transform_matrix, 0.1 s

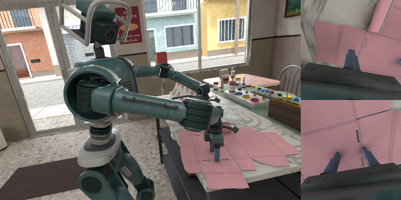R 480 -49 15, 0 0 -100, -6 -100 0, 64. L 505 188 50, 4 -1 -100, -5 -100 0, 0. Base. Camera 245 -745 530, -4 95 -30, 99 1 -11
right matrix: 0.998 -0.060 0.004 0.480 -0.060 -0.998 0.002 -0.049 0.004 -0.002 -1.000 0.015; gripper: 0.064
left matrix: 0.998 -0.050 0.039 0.505 -0.050 -0.999 -0.007 0.188 0.039 0.005 -0.999 0.050; gripper: 0.000
base: 0.000 0.000 0.000

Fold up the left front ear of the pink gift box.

right matrix: 0.998 -0.059 -0.001 0.479 -0.059 -0.998 0.013 -0.050 -0.001 -0.013 -1.000 0.005
left matrix: 0.999 -0.050 0.019 0.462 -0.050 -0.999 -0.007 0.211 0.019 0.006 -1.000 0.043
